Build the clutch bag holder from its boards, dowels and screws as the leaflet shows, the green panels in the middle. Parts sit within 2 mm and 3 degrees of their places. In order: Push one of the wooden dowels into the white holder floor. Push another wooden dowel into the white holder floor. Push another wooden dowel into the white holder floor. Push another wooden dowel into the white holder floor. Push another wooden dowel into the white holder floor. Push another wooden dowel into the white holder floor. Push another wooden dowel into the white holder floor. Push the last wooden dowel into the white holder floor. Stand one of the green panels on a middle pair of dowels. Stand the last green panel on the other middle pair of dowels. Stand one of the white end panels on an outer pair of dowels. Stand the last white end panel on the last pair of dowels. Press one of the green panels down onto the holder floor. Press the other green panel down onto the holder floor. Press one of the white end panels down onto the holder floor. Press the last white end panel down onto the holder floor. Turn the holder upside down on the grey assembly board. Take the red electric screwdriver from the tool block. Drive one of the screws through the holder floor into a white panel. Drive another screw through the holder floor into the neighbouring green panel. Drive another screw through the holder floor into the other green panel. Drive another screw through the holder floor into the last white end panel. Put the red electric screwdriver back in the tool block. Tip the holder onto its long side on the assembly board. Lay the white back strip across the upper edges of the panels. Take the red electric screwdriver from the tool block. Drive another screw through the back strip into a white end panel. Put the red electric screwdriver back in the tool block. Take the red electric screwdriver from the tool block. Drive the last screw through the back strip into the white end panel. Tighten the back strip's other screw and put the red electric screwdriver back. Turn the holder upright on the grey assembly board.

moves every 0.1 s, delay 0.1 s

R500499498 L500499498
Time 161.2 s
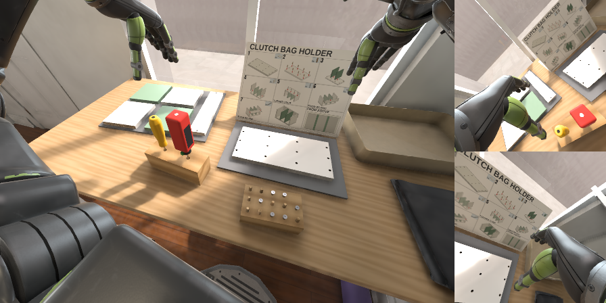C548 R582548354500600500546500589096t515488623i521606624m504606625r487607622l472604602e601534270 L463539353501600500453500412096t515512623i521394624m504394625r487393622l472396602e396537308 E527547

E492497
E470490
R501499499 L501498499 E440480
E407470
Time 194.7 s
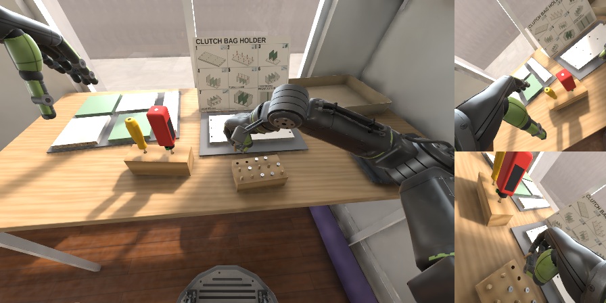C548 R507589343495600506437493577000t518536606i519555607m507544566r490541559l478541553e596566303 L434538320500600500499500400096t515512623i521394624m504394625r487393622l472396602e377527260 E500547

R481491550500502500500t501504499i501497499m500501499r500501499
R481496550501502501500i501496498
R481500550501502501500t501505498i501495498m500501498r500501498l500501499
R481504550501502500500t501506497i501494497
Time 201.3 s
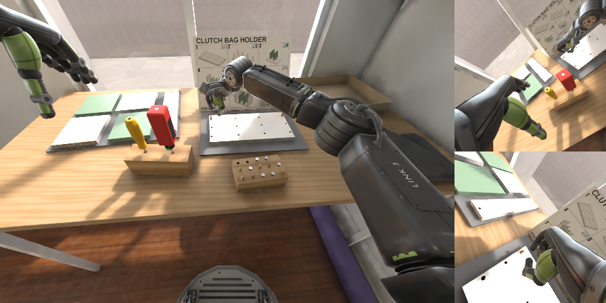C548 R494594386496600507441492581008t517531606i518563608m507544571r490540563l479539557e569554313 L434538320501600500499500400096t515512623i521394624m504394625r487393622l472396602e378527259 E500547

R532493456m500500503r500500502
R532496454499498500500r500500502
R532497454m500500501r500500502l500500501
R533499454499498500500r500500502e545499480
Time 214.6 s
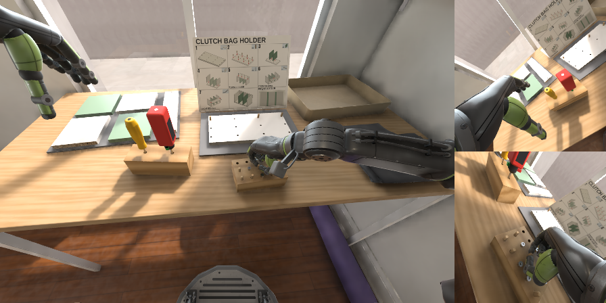C548 R527604329495600506436492576000t517535605i519554607m507543572r490540564l478539558e619558285 L434538320500600500499500400096t515512623i521394624m504394625r487393622l472396602e377527260 E500547

R500484499m500500497r500500497l501501498
R499475502t501507497m500500497r500500497l500500498
R498470507t501508497i501493497m500500497r500500497l500500498
R497472517500501500500m500500497r500500497l500500498
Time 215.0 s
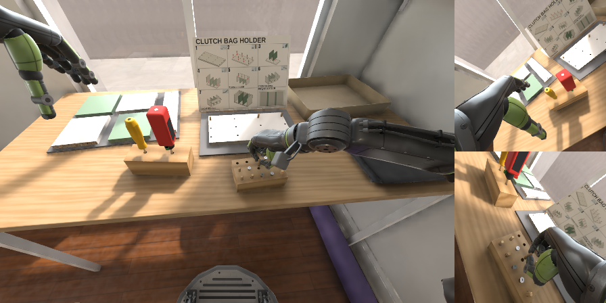C548 R526596329495600506436492576000t517536606i519554607m507544568r490540561l479540555e619556286 L434538320500600500499500400096t515512623i521394624m504394625r487393622l472396602e377527260 E500547

R493477532500502500500
R491484542m500500497r500501498l500501498e480492520
R489489547500501500500e477492521
R489494549501502500500
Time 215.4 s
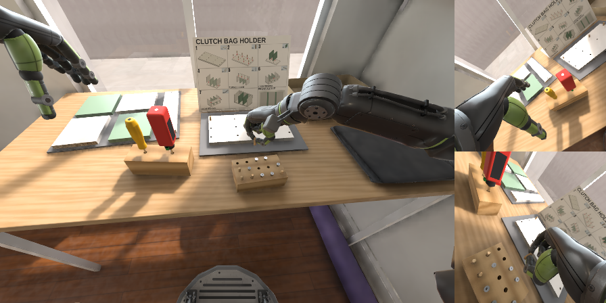C548 R523587344495600505437493577000t517536606i519554608m507544565r491540558l479540552e613551292 L434538320500600500499500400096t515512623i521394624m504394625r487393622l472396602e377527260 E500547

R490498549501502500500t501508496m500501499r499501499l500501499
R490501549501502501500
R489505548
R490508548501502500500r500502499
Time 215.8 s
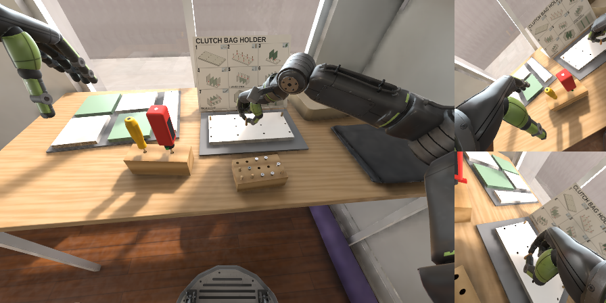C548 R518587369495600505439493579000t517536606i519554608m507544563r490541557l478542551e597551304 L434538320500600500499500400096t515512623i521394624m504394625r487393622l472396602e378527260 E500547

R490510548e465504517
R490513547501502500500e462505517
R490517545e459507514
R492521538501502500500
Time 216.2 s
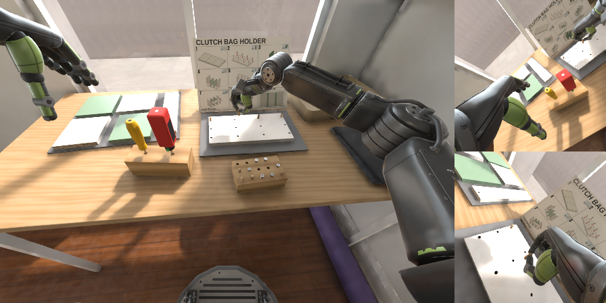C548 R513593387495600505441493580000t517536606i519554608m507545563r490543556l478542551e585553309 L434539320500600500499500400096t515512623i521394624m504394625r487393622l472396602e377527259 E500547

R495518526
R498514514
R501507505
R502501501501501500500
